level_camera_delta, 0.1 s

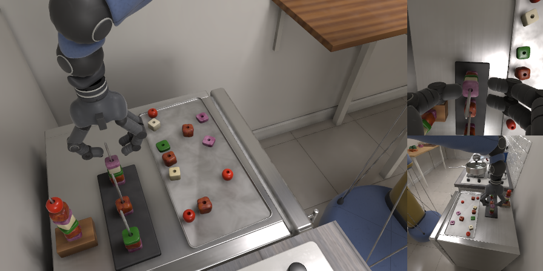R -218 585 481, 0 100 0, 94 1 34, 37, tips 0 -31 159, 15 28 160, -15 29 161. Camera 1548, -1 74 67, 100 1 0

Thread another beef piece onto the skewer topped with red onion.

R518496529500500500503t500499500i500502500m500502500
